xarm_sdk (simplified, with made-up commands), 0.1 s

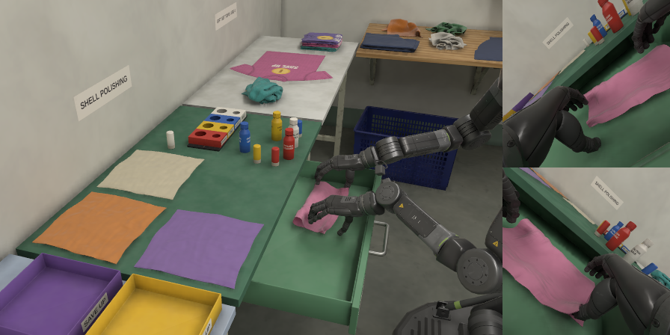R 525 -157 711, 38 3 -93, 92 9 38, 72, tips 15 2 124, 21 89 125, 4 89 126, -12 90 121, -28 92 108. L 500 51 710, 37 -3 -93, -92 9 -38, 71, tips 15 -3 124, 21 -89 126, 4 -89 126, -12 -90 122, -27 -92 108. Base. Camera 359 1196 1553, 27 -82 -50, -95 -30 -1
right.set_servo_cartesian([525.3, -157.2, 710.9, 157.7, 0.0, 95.3])
right.set_gripper_position(637)
right.move_thumb(14.9, 2.3, 123.8)
right.move_index(20.9, 89.2, 125.1)
right.move_middle(3.7, 89.5, 125.6)
right.move_ring(-12.4, 89.8, 121.4)
right.move_little(-27.8, 92.1, 108.2)
left.set_servo_cartesian([500.1, 50.7, 710.1, -157.9, 0.4, -95.7])
left.set_gripper_position(633)
left.move_thumb(15.1, -2.7, 123.7)
left.move_index(20.8, -89.0, 125.7)
left.move_middle(4.4, -89.3, 125.6)
left.move_ring(-12.3, -89.8, 121.6)
left.move_little(-27.4, -91.7, 108.3)
base.move(0.0, 0.0, 0.0)

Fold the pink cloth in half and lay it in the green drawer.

right.set_servo_cartesian([522.9, -157.8, 722.0, 158.8, 0.1, 95.3])
right.set_gripper_position(663)
right.move_thumb(15.1, -0.4, 123.5)
right.move_index(20.9, 89.3, 125.1)
right.move_middle(3.7, 89.7, 125.6)
right.move_ring(-12.2, 90.1, 121.2)
right.move_little(-27.6, 92.1, 108.3)
left.set_servo_cartesian([499.0, 50.6, 723.3, -159.0, 0.2, -95.7])
left.set_gripper_position(628)
left.move_thumb(15.1, -3.7, 124.7)
left.move_index(20.7, -89.0, 125.7)
left.move_middle(4.5, -90.0, 125.8)
left.move_ring(-13.1, -89.3, 122.2)
left.move_little(-27.3, -91.8, 108.3)
base.move(0.0, -0.1, 0.0)
